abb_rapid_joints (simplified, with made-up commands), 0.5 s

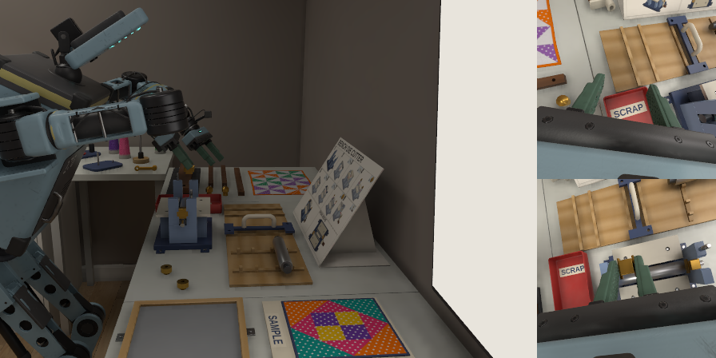R joints 127 10 -91 122 -114 99 111, 429 13 210, 59 -2 -81, -2 -100 1, 23. L joints 142 68 -124 131 55 -43 -127, 512 242 169, 63 -31 -71, -44 -90 -1, 61. Torso joints 408. Base. Camera 491 -1409 554, 12 96 -26, 99 -12 2
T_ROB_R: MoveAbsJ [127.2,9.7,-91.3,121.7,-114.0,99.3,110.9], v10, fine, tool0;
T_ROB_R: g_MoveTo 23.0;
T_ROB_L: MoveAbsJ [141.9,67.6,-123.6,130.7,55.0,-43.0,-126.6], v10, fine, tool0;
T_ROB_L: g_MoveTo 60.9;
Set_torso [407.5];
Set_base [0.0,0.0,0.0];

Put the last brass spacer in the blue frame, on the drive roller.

T_ROB_R: MoveAbsJ [126.1,0.5,-92.4,115.4,-115.3,99.4,113.7], v150, fine, tool0;
T_ROB_R: g_MoveTo 0.1;
Set_base [0.0,-0.2,0.0];
